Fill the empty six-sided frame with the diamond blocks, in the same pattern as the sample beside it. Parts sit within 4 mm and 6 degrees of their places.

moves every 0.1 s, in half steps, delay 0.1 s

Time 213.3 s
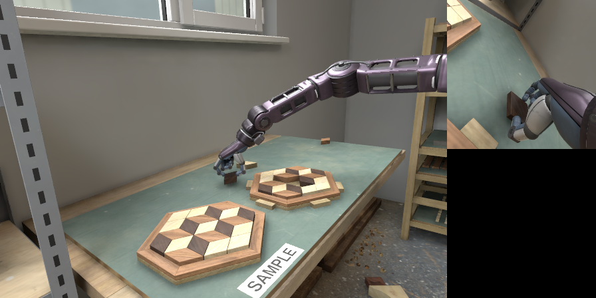C515 R500582467500600501400500506020t514516591i514561592m505536557r492534551l482533546e586515470

R567450476511452501500i501492497m500500498r500501498l500501498
R591464468513444502500e566462558
R604480463512438503500t500508498m500501499r500501498e569472555
R607496460511438505500
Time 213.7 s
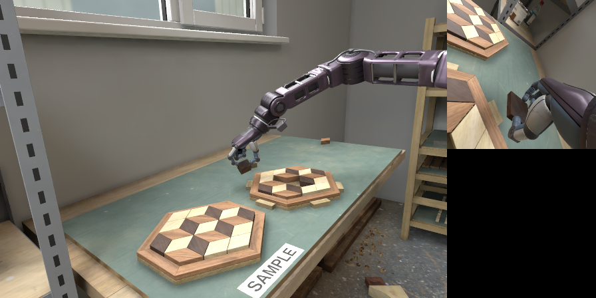C515 R513573463497600509404500473020t514516591i514561592m505536554r492534549l482534544e595507479

R604504463511438505500
R593506467510442507500
R575510473506450505500
R553512481505462504500
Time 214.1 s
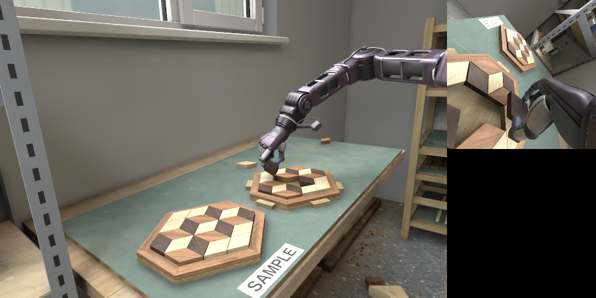C515 R531574456488598514423499437021t514516591i514561592m505537554r492535548l482534544e610505488

R532514489504474502500
R516510494502486501500
hold
hold
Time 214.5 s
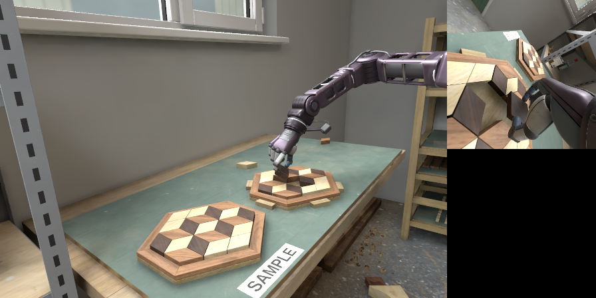C515 R537576454484598513434500425021t514516591i514561592m505537554r492535548l482534544e615508491

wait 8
R500500500
hold
hold
R504500500
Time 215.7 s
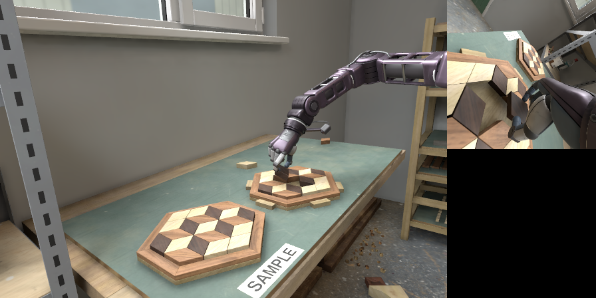C515 R537576454484598513434500425021t514516591i514561592m505537554r492535548l482534544e614508491

hold
R504502500
R504506502503498504500
R504510502
R502510501504498502500
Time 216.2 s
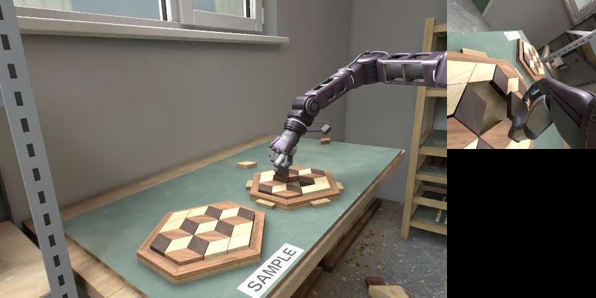C515 R537577454483598514434500425021t514516591i514561592m505537554r492535548l482534544e615509491

R500510500
R501508498e491496496
R500506500497500496500
R498506504491500491500
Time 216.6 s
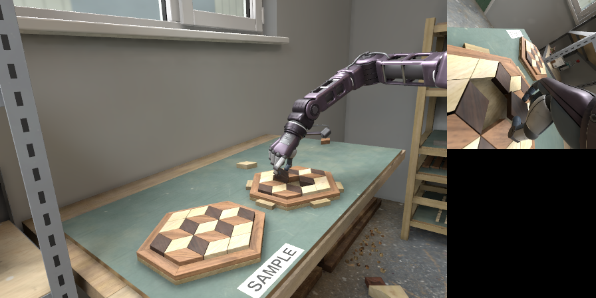C515 R537579454483597515435500424021t514516591i514561592m505537554r492535548l482534544e614509491

R496508505484500483500
R497512505482500478500
R498512504482500478500
R498514504483500481500
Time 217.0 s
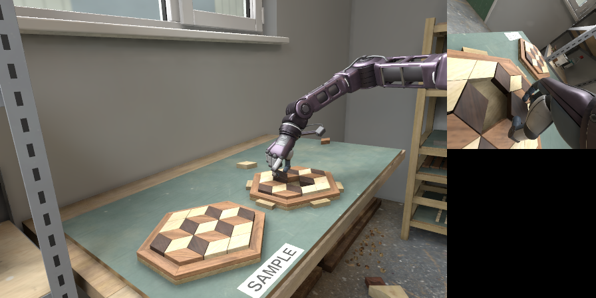C515 R536580454493600506435500424021t514516591i514561592m505537554r492535548l482534544e612512490

R498514504486502487500
R496512503
R499506502498500499500
hold
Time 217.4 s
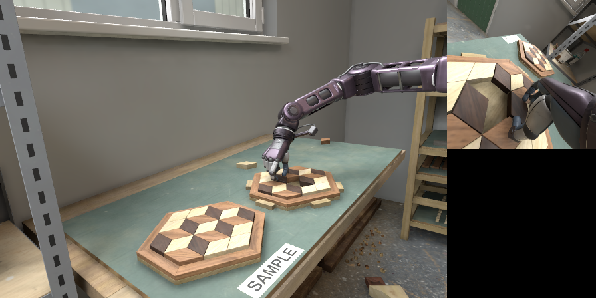C515 R535583455503600497435500424021t514516591i514561592m505537554r492535548l482534544e609517488

R502502501500500500500
R502502501
hold
Rt499506498i501493498m500500499r500501499l500501499
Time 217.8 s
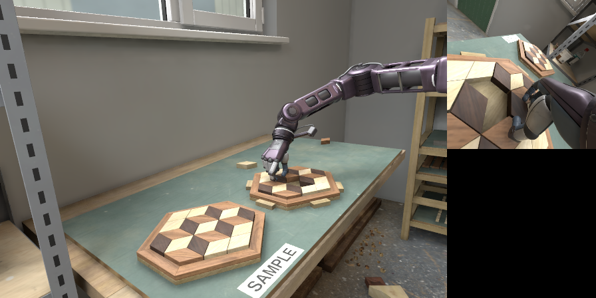C515 R535583455503600497435500424021t514516591i514561592m505537554r492535548l482534544e609518488

Rt500502499i501498499l500501500
Rt500499500i500501500m500500501r500499500l500500501
R502500501t500496500i500503500m500500501r500499501l500499501
R502494501t498495500i499505500
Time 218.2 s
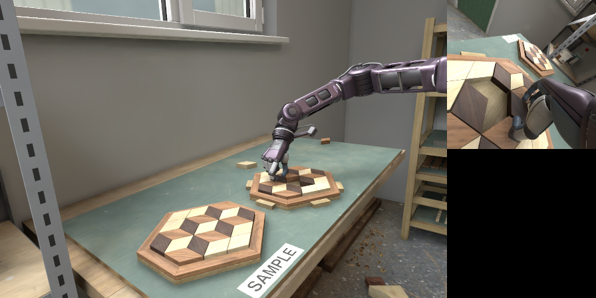C515 R535583455503600497435500424021t514516591i514561592m505537553r492535547l482535543e609517488

R502482501i499504500
R505470503500502500500t500499500i499503500m500500502r500500501l500500501
R515458516500512500500m500499505r500500503l501499502
R525452536500524500500m500500505l501498503
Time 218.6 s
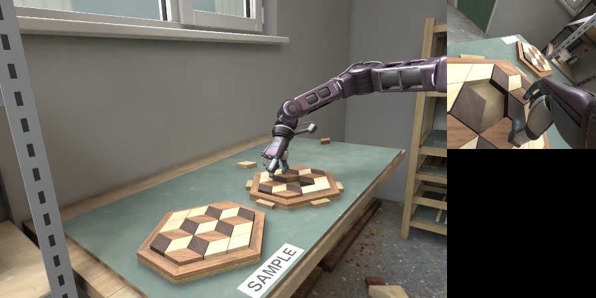C515 R535580455503600497434500424027t512511591i513566592m505537554r492534548l481534544e609516488

R543460567500538500500m500500505l501498503e567464527
R560476593500548500500m500500504r500501503e587468530
R571488607500556500500r500500503
R571496607502556501500l500500501
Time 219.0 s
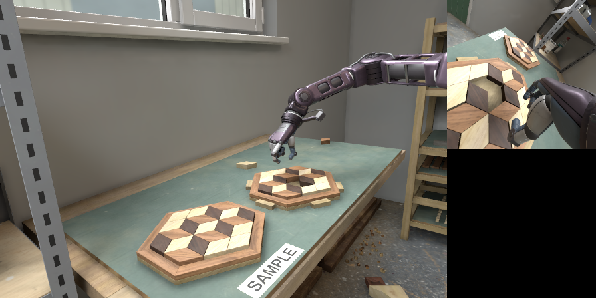C515 R543573467502600496418500443027t514512591i513566592m505537561r492534552l482532548e623509494

R570500609502554501500r500500502
R569500610502554501500
R570500609500554500500r500500501l500501501
R570500609501556498500
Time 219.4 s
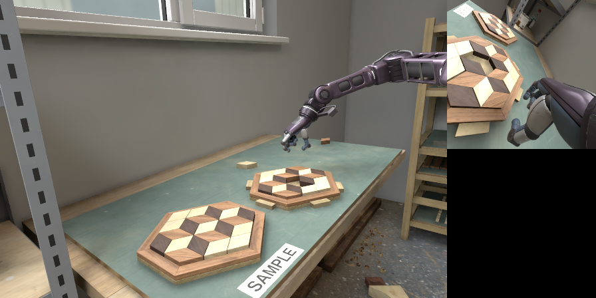C515 R557572489500600497402499478027t514512591i513566592m505537562r492534555l482532549e643509497

R570500609503556499500
R570500609503556499500l500500501
R570500609503554499500
R570500609503554499500
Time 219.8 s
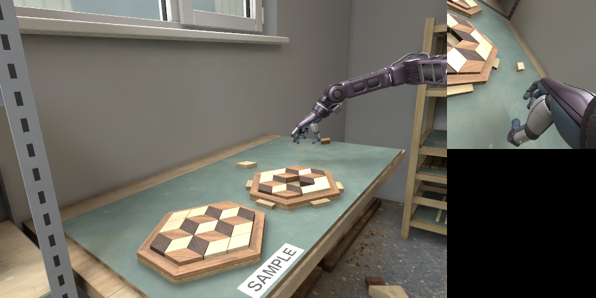C515 R571572511499600497402500517027t514512591i513566592m505537562r492534555l482533550e658512496

R568500608503554499500
R568500608501556498500
R568502608501556498500
R568500608503556499500
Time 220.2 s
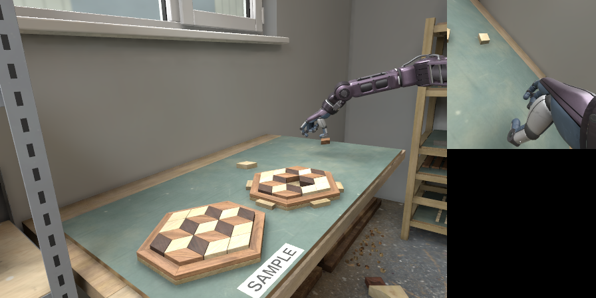C515 R585572533499600498415500553027t514512591i513566592m505537562r492534555l482532550e665514495

R570500609503556499500
R568500608503554499500
R566506604503554499500
R559514599501554498500
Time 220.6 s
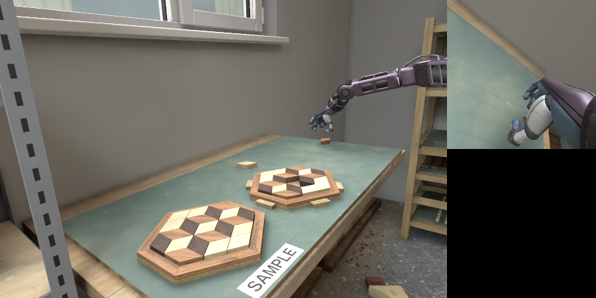C515 R599572555499600499442500582027t514512591i513566592m505537562r492534555l482532550e664514495

R547526578501550498500
R531536552503540499500
R516534527503528499500
R506524510501516498500
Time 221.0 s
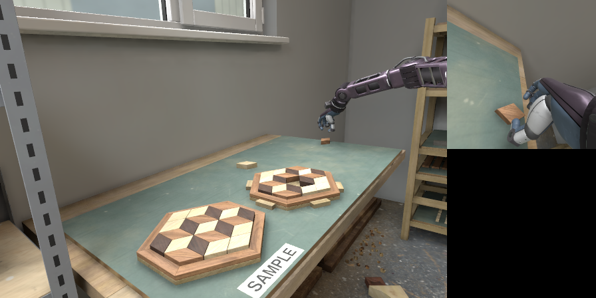C515 R609577572499600499473500596027t514512591i513566592m505537562r492534555l482532550e655515497

R502512501501508498500
hold
hold
hold
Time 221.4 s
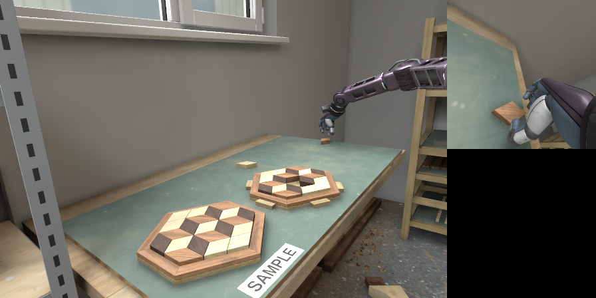C515 R610580573500600500481500598027t514512591i513566592m505537562r492534555l482532550e651516497

hold
hold
hold
R499500497
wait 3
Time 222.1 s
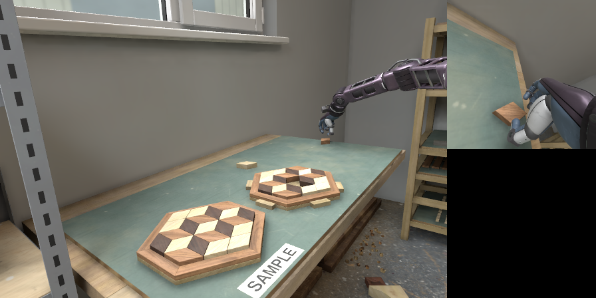C515 R609580573500600500481500598027t514512591i513566592m505537562r492534555l482532550e651516497

R502506496
R500514496
R500524496
R501528498
R503526499
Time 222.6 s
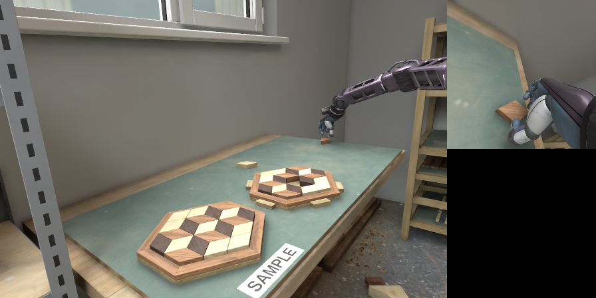C515 R609583573500600500481500598027t514512591i513566592m505537562r492534555l482532550e650517497

R503516499
hold
R501502498
hold
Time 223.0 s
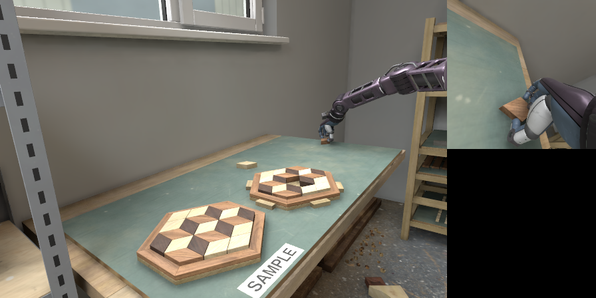C515 R609587573500600500481500598027t514512591i513566592m505537562r492534555l482532550e649518497

R501500498
hold
Rt500505500i501495500
hold
Ri501495500
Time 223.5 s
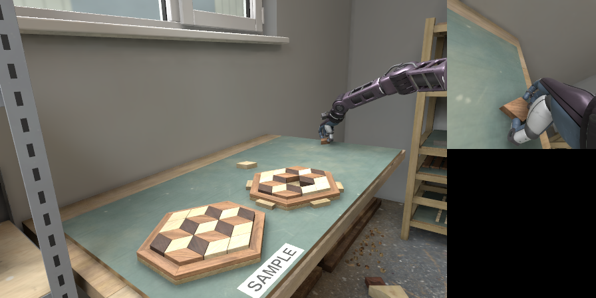C515 R609587573500600500481500598024t514514591i513564592m505537562r492534555l482532550e649518497

Rt500501500i500498500
Rt500500499i500497499
Rt500503499i501495498m500500498r500500498l501501498
Rt500504499i501494498m500500497
Rt500502499i500497499r500500498
R501492498t500504499i500495499m500500497r500500498l500500498
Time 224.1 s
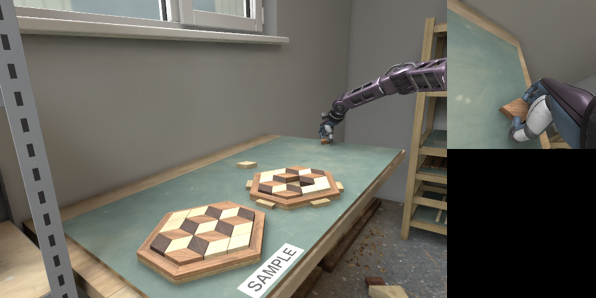C515 R609587573500600500481500598021t513516591i514561591m505537560r492534553l483533548e649518497

R501480498r500500498l500500498
R501460494500494500500t500505499i501494499m500500497r500500498l500500498
R496438485500482500500t500506499i501493498r499500498l500500498
R484430459501468498500t500507498i501492497m500500498r499500498
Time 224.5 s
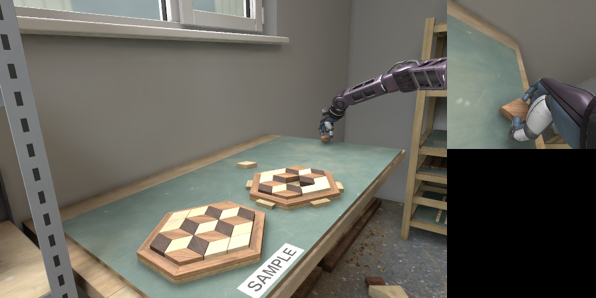C515 R609582572500600500478500598020t514516591i514561592m505537557r492534551l482533546e651517497

R467438425502454496500
R453458394503448495500m500500498r500501498l500501498
R447480379503444495500
R444494376502444496500
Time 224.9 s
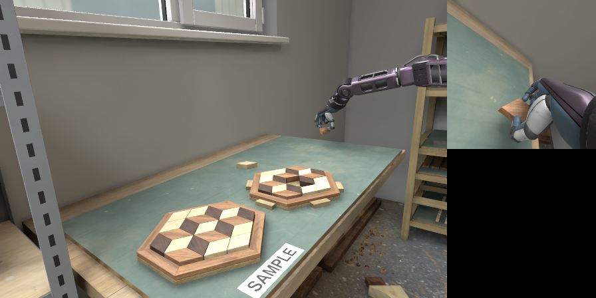C515 R601571557503600502449499586020t513516591i514561592m505537555r491535549l482534544e664514495

R443502373502444496500t501508498m500501499r500501499l500501499
R445502374502444496500
R445502374502444496500
R445502374501444498500
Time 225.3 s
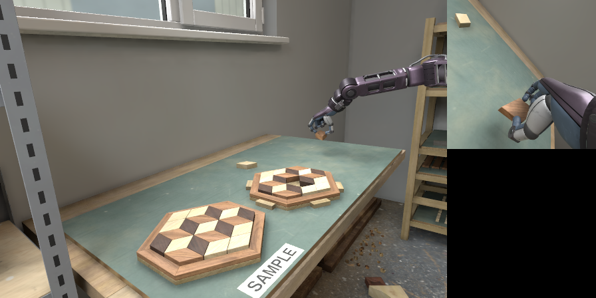C515 R590570532504600507420499560021t514516591i514561592m505538553r492536548l482535543e670515493

R444504376503444499500
R443504373503442499500
R445502374503444499500
R445502374503444499500
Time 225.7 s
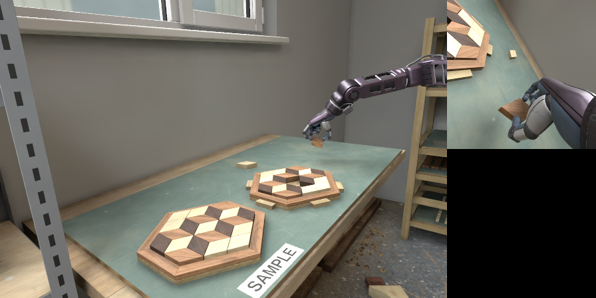C515 R578570507502599511403499525021t514516591i514561592m505538553r492536548l482535543e667514494

R445502374503444499500
R445502374504444500500
R446502377504444502500
R447502378504444502500
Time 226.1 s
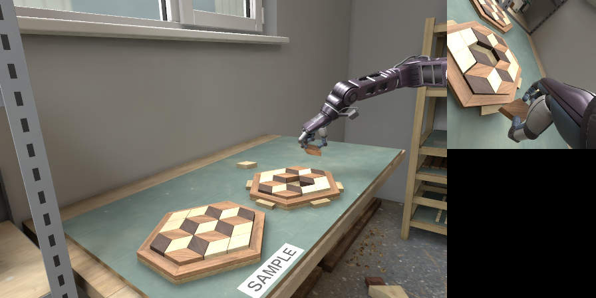C515 R566570482498599515401500486021t514516591i514561592m505538553r492536548l482535543e656514497

R447500378504444502500
R449502378504446502500
R449504383503446504500
R456510397503448504500
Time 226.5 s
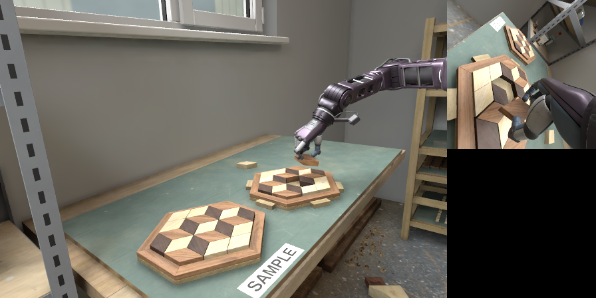C515 R555571458491598516414500450021t514516591i514561592m505538553r492536548l482535543e638515497

R465520419503454504500
R478524448501466503500
R492522474499478502500
R500514491499488502500
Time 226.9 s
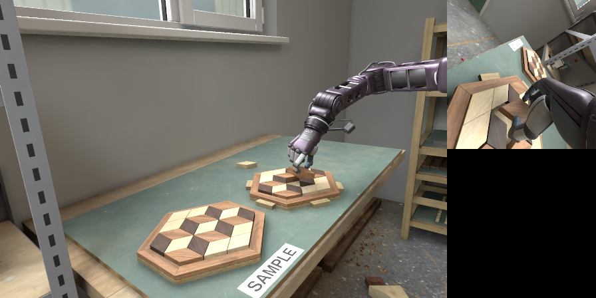C515 R548575443485598514432500427021t514516591i514561592m505538553r492536548l482535543e623518494

hold
R502502501
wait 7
R504500502
hold
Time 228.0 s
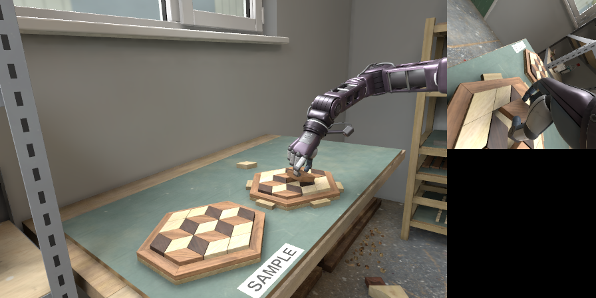C515 R548576443484598513434499425021t514516591i514561592m505538553r492536548l482535543e622518494

hold
Rt499508497m500500499r500501499
hold
hold
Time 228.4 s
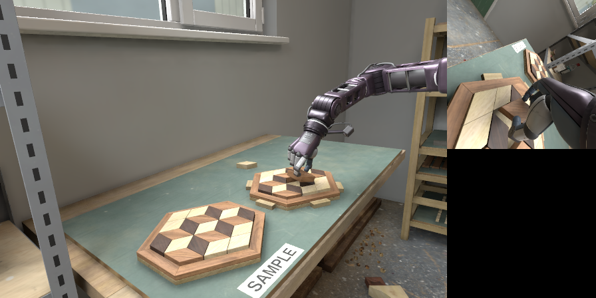C515 R548576443484598513434499425021t514516591i514561592m505538553r492536547l482535543e622518494

R504504500502498501500
R504510500504498502500
R504512502504498502500
R502510501
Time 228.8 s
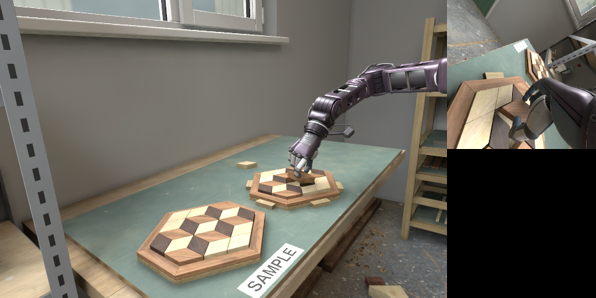C515 R548577443483598514435500424021t513516591i514561592m505538552r492537547l482535543e622519494

R504508502
R505506503
R503506504494500493500
R500508504487500485500
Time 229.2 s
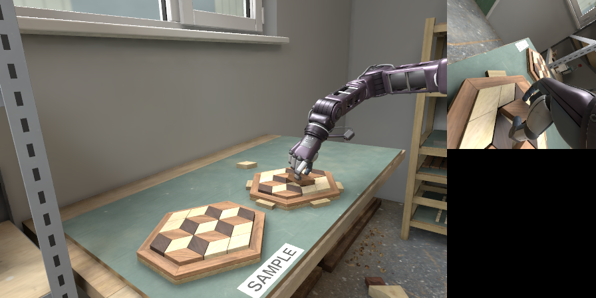C515 R549579443483598514435500424021t513516591i514561592m505538552r492537547l482535543e622520494

R497510505483500481500
R496510505481500480500
R496512503481500480500
R497514501484500482500
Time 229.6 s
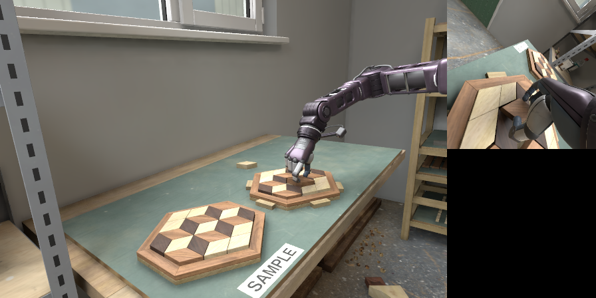C515 R548581444497600502435500424021t513516591i514561592m505538552r492537547l482535543e620520493

R501514498490500489500
R501510498
hold
hold
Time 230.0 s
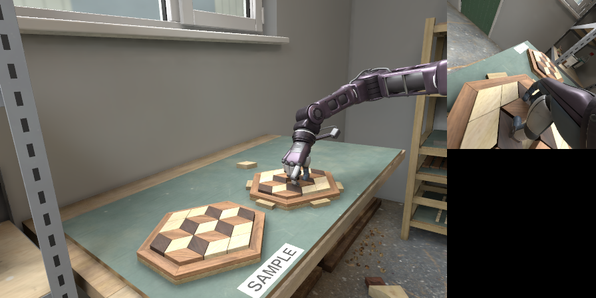C515 R548583443504600496435500424021t513516591i514561592m505538552r492537547l482535543e618522492

hold
R502500501t500504499i500495499
Rt501500500i500499500
R502498501t500498500i500502500
R503494499t498495500i500505500
R503482499t499496500i499505500m500500501r500500501l500500501
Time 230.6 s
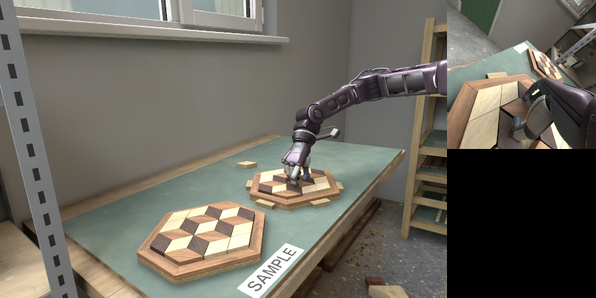C515 R548583443504600496435500424021t514516591i514561592m505538552r492537547l482535543e618522492

R502472501500502500500m500499505r500498503l501498502
R498464508500514500500t501500500m500500506r500497504l500499502
R493462519500530500500m500500505r500499503l500499504
R480466542502548501500m500500505r500500502l500499503e514474507
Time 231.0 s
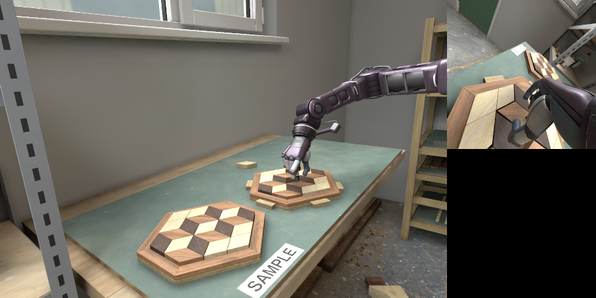C515 R548578444504600496432500426027t513512591i513566592m505537556r492535550l482534544e619520492

R468474562502558501500m500499504r500500502l500500502e513476506
R461486577502564501500l500500501e507482503
R460494580502566501500r500500502l501500501e502492501
R460496580502566501500l501500501e490492498
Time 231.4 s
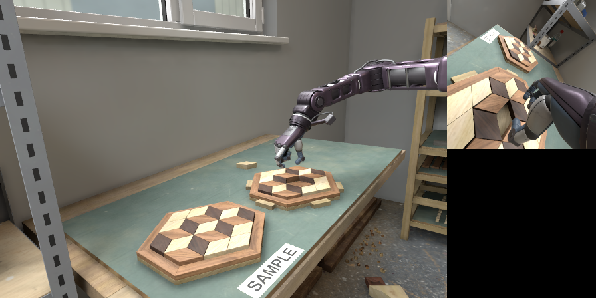C515 R542573455502600496410500457027t513512591i513566592m505536562r492534552l481533547e622516494

R460498580502568501500r500500502l500500501
R459500578502566501500l500500501
R459500578502566501500l500500501
R460500580502568501500r500500501
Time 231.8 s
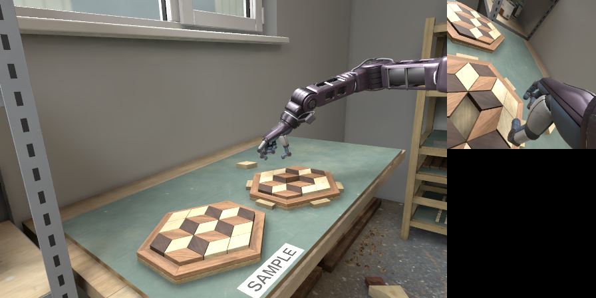C515 R533573471500600496400500501026t513512591i513566592m505536562r492534554l482533549e620515493

R460500580504568500500
R459502578503566499500l500500501
R459504578503566499500
R461512577503566499500
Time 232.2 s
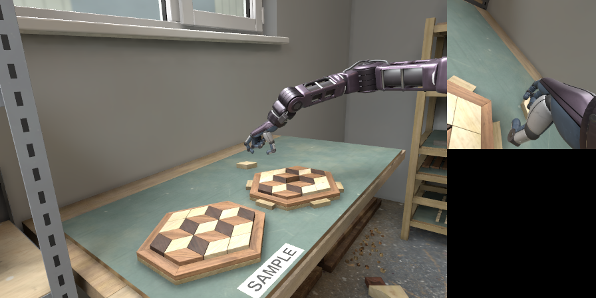C515 R524573488499600498411500546026t513512591i513566592m505536562r492534555l482533550e612516490

R465518570503566499500e425512453
R473528552503560499500
R482532533503548499500
R494530517501534498500
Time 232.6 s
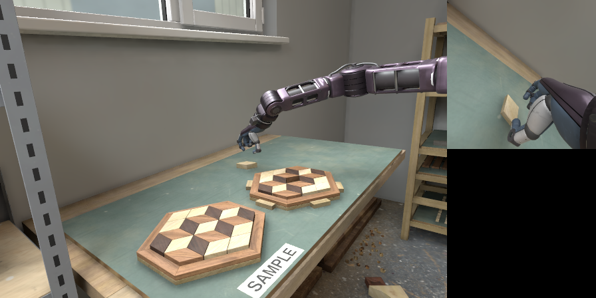C515 R517575502499600499440500580026t513512591i513566592m505536562r492534555l482533550e599518482

R499518506501522498500
R503508499
hold
R503502499
